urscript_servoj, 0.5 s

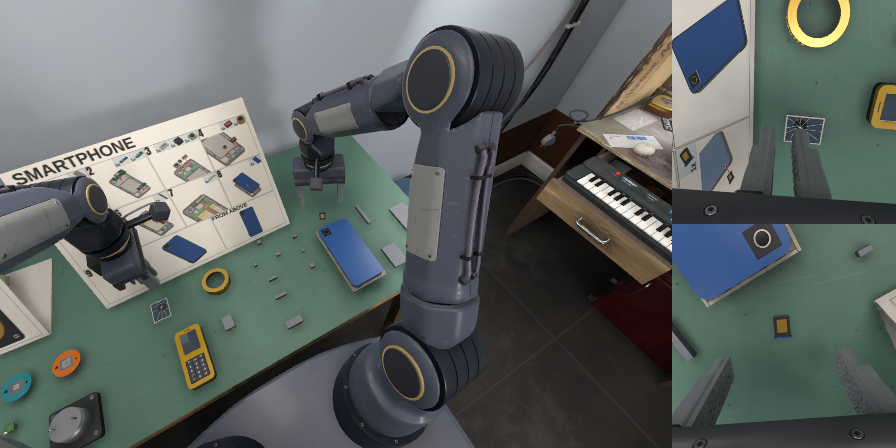R joints -1 31 -4 97 -23 54 36, 482 -251 48, -1 -1 -100, 42 91 -1, 80. L joints -34 29 -25 103 -8 54 106, 442 139 87, 0 -1 -100, -100 0 0, 12. Torso joints 454. Base. Camera 36 -37 638, 50 -29 -82, -50 -87 0
servoj([-0.0140, 0.5444, -0.0672, 1.6861, -0.4028, 0.9403, 0.6321]) # right
rq_move(68) # right
servoj([-0.5925, 0.5105, -0.4436, 1.8021, -0.1468, 0.9413, 1.8560]) # left
rq_move(226) # left
set_torso([0.454])
set_base([0.000, 0.000, 0.0000])

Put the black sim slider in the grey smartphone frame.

servoj([-0.0047, 0.5513, -0.0659, 1.6908, -0.3993, 0.9195, 0.6256]) # right
servoj([-0.5923, 0.5110, -0.4434, 1.8014, -0.1464, 0.9422, 1.8557]) # left
set_base([0.000, 0.000, 0.0002])
